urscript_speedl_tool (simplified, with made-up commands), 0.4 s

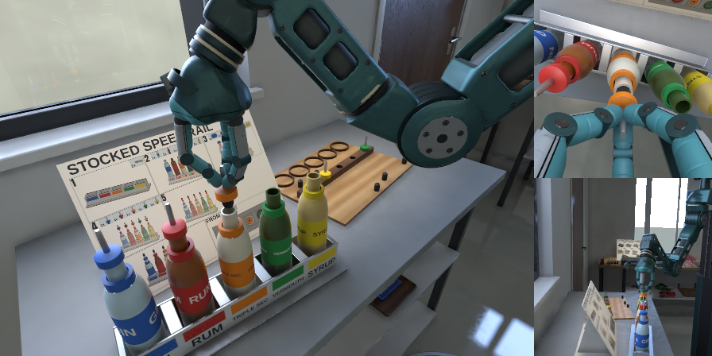R -75 217 365, 0 100 0, 95 0 30, 1, tips 0 -9 152, 8 4 152, -8 4 151. Base. Camera 503, -3 52 85, 100 6 0

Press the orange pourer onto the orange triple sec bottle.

speedl(in_tool([0.003, -0.001, 0.018, 0.03, 0.07, 0.01]), a=5)
rq_move(222)
set_thumb([0.000, 0.000, 0.000])
set_index([0.000, 0.000, 0.000])
set_middle([0.000, 0.000, 0.000])
set_base([0.000, 0.000, 0.000])
